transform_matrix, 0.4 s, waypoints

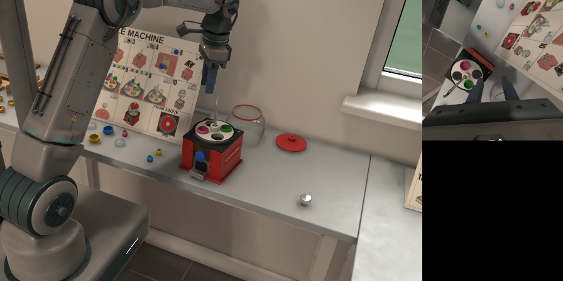R 170 532 207, -7 -5 -100, -59 81 0, 38. Base. Camera 535 -426 718, -28 78 -56, 92 38 7
matrix: -0.805 -0.590 -0.070 0.170 -0.587 0.808 -0.054 0.532 0.088 -0.002 -0.996 0.207; gripper: 0.038
base: 0.000 0.000 0.000

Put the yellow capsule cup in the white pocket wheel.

matrix: -0.798 -0.599 -0.067 0.131 -0.597 0.800 -0.053 0.433 0.085 -0.002 -0.996 0.170
